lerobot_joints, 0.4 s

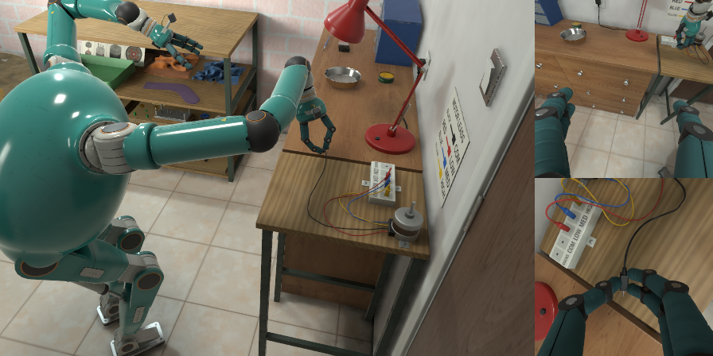R joints 121 65 -77 81 73 -105 -124, 638 -324 92, 14 -45 -88, -94 22 -26, 6, tips 0 -11 145, 12 12 146, -12 11 147. L joints -1 110 60 138 -91 45 -49, 460 164 217, 66 -50 -55, -59 -81 3, 126, tips 0 75 145, 12 -74 147, -12 -74 147. Torso joints 320. Base. Camera -45 -1071 797, 42 64 -64, 85 -53 3
{"right_j1.pos": 121.2, "right_j2.pos": 64.7, "right_j3.pos": -77.1, "right_j4.pos": 80.9, "right_j5.pos": 73.3, "right_j6.pos": -104.9, "right_j7.pos": -124.2, "right_grip.pos": 4, "right_thumb_x.pos": 0.0, "right_thumb_y.pos": -11.4, "right_thumb_z.pos": 144.7, "right_index_x.pos": 11.5, "right_index_y.pos": 12.2, "right_index_z.pos": 146.2, "right_middle_x.pos": -11.5, "right_middle_y.pos": 10.5, "right_middle_z.pos": 146.8, "left_j1.pos": -0.7, "left_j2.pos": 109.9, "left_j3.pos": 60.4, "left_j4.pos": 138.2, "left_j5.pos": -91.0, "left_j6.pos": 45.3, "left_j7.pos": -48.8, "left_grip.pos": 100, "left_thumb_x.pos": 0.0, "left_thumb_y.pos": 75.1, "left_thumb_z.pos": 145.4, "left_index_x.pos": 11.5, "left_index_y.pos": -74.0, "left_index_z.pos": 146.6, "left_middle_x.pos": -11.5, "left_middle_y.pos": -74.0, "left_middle_z.pos": 146.6, "t1.pos": 320.3, "forward.pos": 0.0, "left.pos": 0.0, "turn_left.pos": 0.0}

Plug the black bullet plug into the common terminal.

{"right_j1.pos": 123.1, "right_j2.pos": 61.6, "right_j3.pos": -83.3, "right_j4.pos": 77.9, "right_j5.pos": 62.4, "right_j6.pos": -103.7, "right_j7.pos": -137.0, "right_grip.pos": 0, "right_thumb_x.pos": 0.0, "right_thumb_y.pos": 14.0, "right_thumb_z.pos": 130.1, "right_index_x.pos": 11.5, "right_index_y.pos": -8.2, "right_index_z.pos": 136.4, "right_middle_x.pos": -11.5, "right_middle_y.pos": -11.1, "right_middle_z.pos": 135.9, "left_j1.pos": -0.7, "left_j2.pos": 109.9, "left_j3.pos": 60.4, "left_j4.pos": 138.2, "left_j5.pos": -91.0, "left_j6.pos": 45.3, "left_j7.pos": -48.8, "left_grip.pos": 100, "left_thumb_x.pos": 0.0, "left_thumb_y.pos": 75.1, "left_thumb_z.pos": 145.4, "left_index_x.pos": 11.5, "left_index_y.pos": -74.0, "left_index_z.pos": 146.6, "left_middle_x.pos": -11.5, "left_middle_y.pos": -74.0, "left_middle_z.pos": 146.6, "t1.pos": 320.3, "forward.pos": -0.1, "left.pos": 0.1, "turn_left.pos": 0.0}
